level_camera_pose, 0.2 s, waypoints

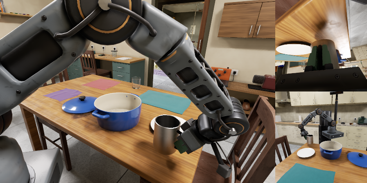R 151 330 376, -34 84 42, -79 -1 -62, 10. Camera 1191, 1 36 93, 100 -2 0
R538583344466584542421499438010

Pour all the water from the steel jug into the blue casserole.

R534568355463586534431499427000
